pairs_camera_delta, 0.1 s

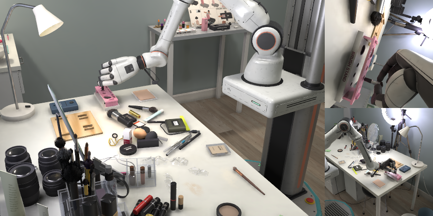R -284 -126 1605, -84 16 52, -44 38 -82, 1, tips 25 50 155, 26 81 158, 9 63 96, -14 59 85, -30 57 77. Base. Camera 1423, 0 -90 -44

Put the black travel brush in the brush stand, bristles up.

position x=+0 y=+10 z=+5 rotation rx=+0.0 ry=+0.0 rz=+0.0 grip=-1 thumb thumb_x=+0 thumb_y=+3 thumb_z=-2 index index_x=+0 index_y=-3 index_z=-1 middle middle_x=+0 middle_y=+0 middle_z=+0 ring ring_x=+0 ring_y=+0 ring_z=+0 little little_x=+1 little_y=+0 little_z=+0 | base forward=+0 left=+0 turn_left=+0.0
